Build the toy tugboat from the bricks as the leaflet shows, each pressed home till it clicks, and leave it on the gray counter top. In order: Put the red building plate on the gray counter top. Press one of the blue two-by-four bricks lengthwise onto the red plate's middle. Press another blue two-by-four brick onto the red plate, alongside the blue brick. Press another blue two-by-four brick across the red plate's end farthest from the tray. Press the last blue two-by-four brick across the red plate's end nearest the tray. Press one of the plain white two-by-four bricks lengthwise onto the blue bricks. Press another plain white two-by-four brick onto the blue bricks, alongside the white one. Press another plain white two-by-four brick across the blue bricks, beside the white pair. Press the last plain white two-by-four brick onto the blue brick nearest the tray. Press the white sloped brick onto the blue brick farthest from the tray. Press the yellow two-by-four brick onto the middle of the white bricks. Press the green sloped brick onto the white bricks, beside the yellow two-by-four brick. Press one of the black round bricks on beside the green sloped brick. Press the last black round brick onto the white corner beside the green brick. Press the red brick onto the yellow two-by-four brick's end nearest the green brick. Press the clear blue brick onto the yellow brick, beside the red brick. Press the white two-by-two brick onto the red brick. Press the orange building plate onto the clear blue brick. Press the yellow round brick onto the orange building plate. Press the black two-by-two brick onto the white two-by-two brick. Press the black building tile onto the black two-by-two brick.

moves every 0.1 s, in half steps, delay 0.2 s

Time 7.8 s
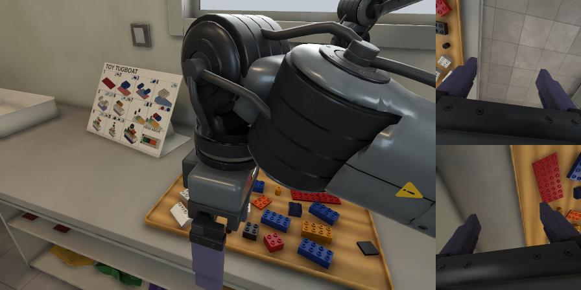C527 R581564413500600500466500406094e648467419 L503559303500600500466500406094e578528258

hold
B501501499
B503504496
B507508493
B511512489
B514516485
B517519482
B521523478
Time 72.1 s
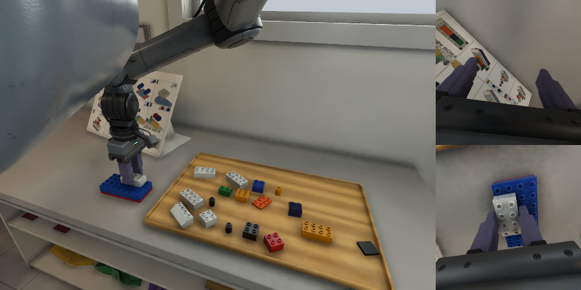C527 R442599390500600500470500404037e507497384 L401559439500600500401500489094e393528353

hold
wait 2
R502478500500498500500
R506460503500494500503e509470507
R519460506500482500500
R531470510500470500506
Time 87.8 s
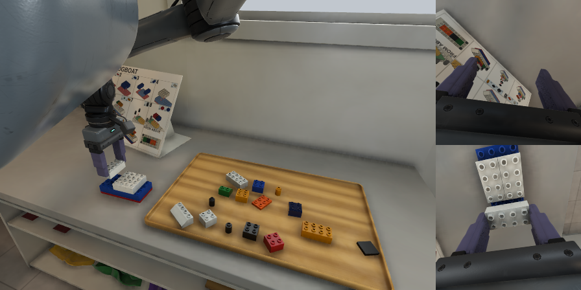C527 R429592390500600500470500405062e496495384 L401559439500600500401500489094e393528353

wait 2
R500506500
R500512500
R500514500
R500514500
R500516500
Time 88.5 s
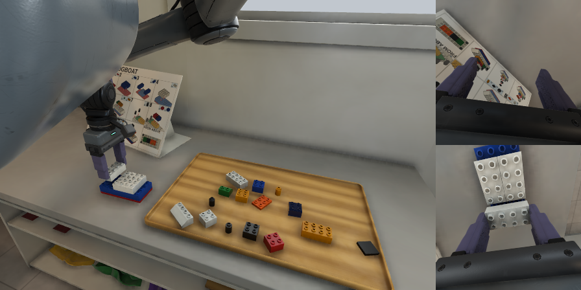C527 R429594390500600500470500404062e495496383 L401559439500600500401500489094e393528353

R500516500
R500514500
R502512500
R500508500
R500506500
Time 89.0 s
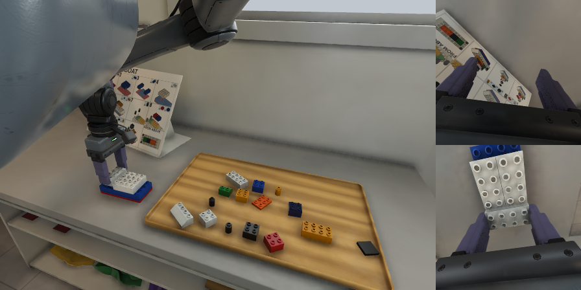C527 R429598390500600500470500404062e495498383 L401559439500600500401500489094e393528353

R500506500
R502506500
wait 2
R504520497
R505530495
R505528495
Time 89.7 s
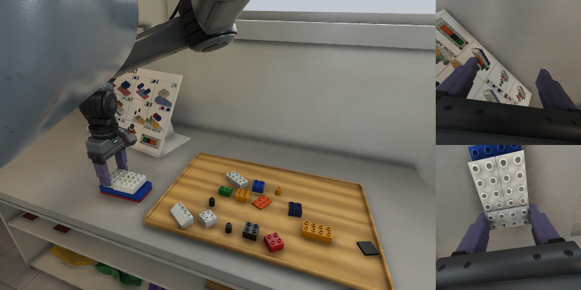C527 R429599390500600500470500404062e495499382 L401559439500600500401500489094e393528353

hold
hold
hold
R502514496e496500499
R502504500500502498510
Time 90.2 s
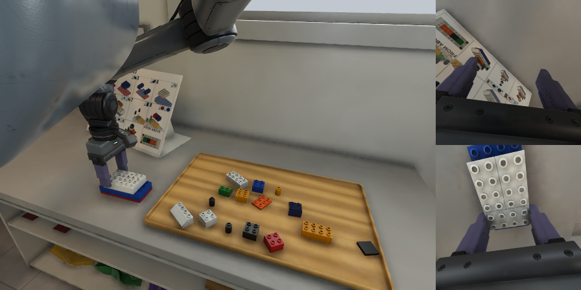C527 R429599390500600500470500404062e495500382 L401559440500600500401500489094e393528353

R500500500500502498507
hold
hold
hold
hold
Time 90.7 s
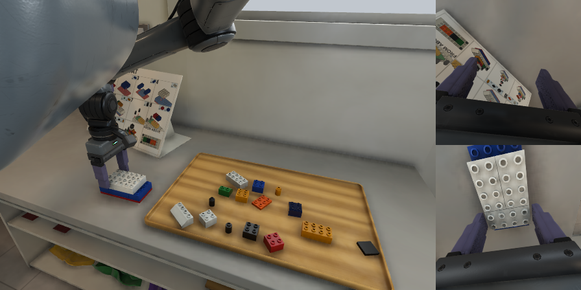C527 R429599390500600500470500405069e494499382 L401559439500600500401500489094e393528353

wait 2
R502480500
R508462501500496500500
R538456505500488500500
R570462505500478500500
R594476508500470500500
